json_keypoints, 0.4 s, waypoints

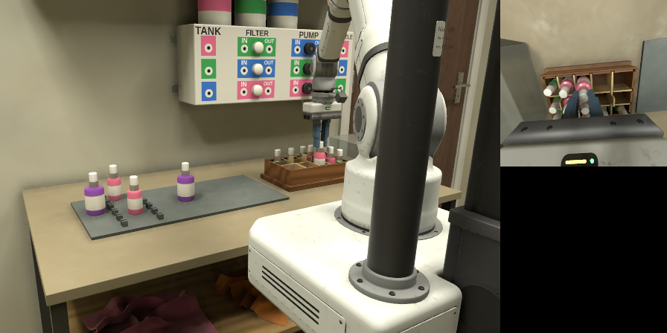R 581 -297 122, -1 0 -100, 1 100 0, 17. Base. Camera -368 515 382, 83 -50 -26, -51 -86 2
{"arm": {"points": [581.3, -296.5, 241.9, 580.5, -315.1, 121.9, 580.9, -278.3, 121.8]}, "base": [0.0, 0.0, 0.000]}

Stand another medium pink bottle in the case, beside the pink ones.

{"arm": {"points": [580.8, -295.7, 221.3, 580.2, -306.6, 101.4, 580.4, -286.6, 101.3]}, "base": [0.1, -0.1, 0.000]}
